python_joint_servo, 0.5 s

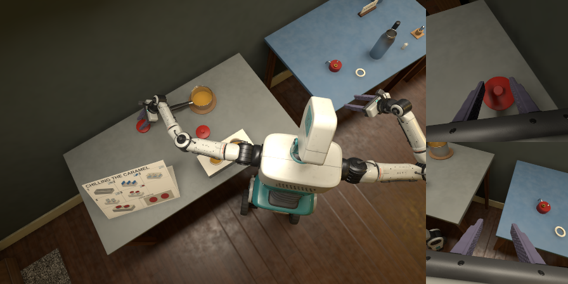R joints 65 84 -41 122 -71 71 -11, 432 -251 264, 42 52 -75, 78 -63 0, 64. L joints 11 78 -11 50 39 -78 -93, 231 893 55, -30 60 -75, 89 45 0, 56. Torso joints 384. Base. Camera -332 214 1630, 31 13 -94, 18 -98 -8
right.servo_j([1.142, 1.459, -0.722, 2.136, -1.233, 1.235, -0.196])
right.gripper.move(0.064)
left.servo_j([0.198, 1.367, -0.190, 0.875, 0.676, -1.359, -1.624])
left.gripper.move(0.056)
torso.move(0.384)
base.move(0.000, 0.000, 0.000)

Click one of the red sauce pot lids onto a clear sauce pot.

right.servo_j([1.143, 1.458, -0.722, 2.136, -1.234, 1.236, -0.195])
left.servo_j([0.238, 1.311, -0.219, 0.832, 0.626, -1.332, -1.610])
left.gripper.move(0.004)
